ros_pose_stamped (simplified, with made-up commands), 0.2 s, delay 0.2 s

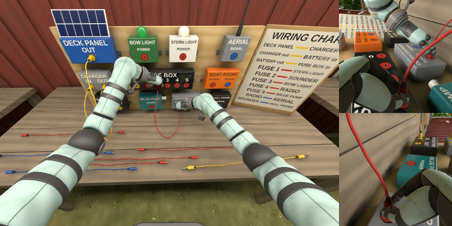R 693 -62 81, 69 2 -73, 0 100 3, 1, tips 15 30 103, 14 49 105, 6 38 53. L 692 59 226, 63 -2 -77, 0 100 -3, 1, tips 15 -30 104, 14 -50 105, 5 -37 52. Base. Head 0 36. Camera 145 0 563, 72 0 -69, 0 -100 0
right_pose: {position: {x: 0.6931, y: -0.0622, z: 0.0807}, orientation: {x: 0.006, y: 0.929, z: 0.012, w: 0.369}}
right_gripper: {position: 0.0013}
right_thumb: {thumb_x: 0.0153, thumb_y: 0.0296, thumb_z: 0.1034}
right_index: {index_x: 0.0137, index_y: 0.0494, index_z: 0.1054}
right_middle: {middle_x: 0.0056, middle_y: 0.0377, middle_z: 0.0529}
left_pose: {position: {x: 0.6922, y: 0.0592, z: 0.2261}, orientation: {x: -0.003, y: 0.942, z: -0.014, w: 0.336}}
left_gripper: {position: 0.0008}
left_thumb: {thumb_x: 0.0155, thumb_y: -0.0303, thumb_z: 0.1036}
left_index: {index_x: 0.0140, index_y: -0.0499, index_z: 0.1046}
left_middle: {middle_x: 0.0054, middle_y: -0.0375, middle_z: 0.0525}
base: {forward: 0.0000, left: 0.0000, turn_left: 0.000}
head: {pan: -0.002, tilt: 0.631}

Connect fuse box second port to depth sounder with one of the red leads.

right_pose: {position: {x: 0.6998, y: -0.0637, z: 0.0794}, orientation: {x: -0.011, y: 0.929, z: -0.031, w: 0.370}}
right_gripper: {position: 0.0000}
right_thumb: {thumb_x: 0.0160, thumb_y: 0.0558, thumb_z: 0.0903}
right_index: {index_x: 0.0191, index_y: 0.0208, index_z: 0.0902}
right_middle: {middle_x: 0.0056, middle_y: 0.0377, middle_z: 0.0531}
left_pose: {position: {x: 0.6992, y: 0.0608, z: 0.2240}, orientation: {x: 0.011, y: 0.941, z: 0.031, w: 0.336}}
left_gripper: {position: 0.0000}
left_thumb: {thumb_x: 0.0168, thumb_y: -0.0573, thumb_z: 0.0896}
left_index: {index_x: 0.0191, index_y: -0.0238, index_z: 0.0905}
left_middle: {middle_x: 0.0054, middle_y: -0.0370, middle_z: 0.0532}
base: {forward: -0.0001, left: 0.0000, turn_left: 0.000}
head: {pan: -0.005, tilt: 0.628}
